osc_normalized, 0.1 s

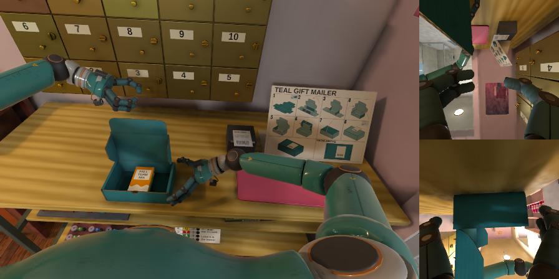R 490 -4 48, 7 87 -49, -100 8 0, 126, tips 0 -90 136, 12 89 137, -12 89 137. L 614 97 303, -4 -92 -38, 99 -7 8, 46, tips 0 32 130, 12 -31 130, -12 -31 130. Base. Camera 19 -77 651, 75 -7 -66, -6 -100 4

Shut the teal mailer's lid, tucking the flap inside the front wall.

[0.000, 0.025, -0.007, 0.000, 0.000, 0.000, -1.00, 0.000, 0.000, 0.000, 0.000, 0.000, 0.000, 0.000, 0.000, 0.000, 0.002, 0.000, -0.003, 0.000, 0.000, 0.000, 0.27, 0.000, 0.000, 0.000, 0.000, 0.000, 0.000, 0.000, 0.000, 0.000, 0.000, 0.000, 0.000]
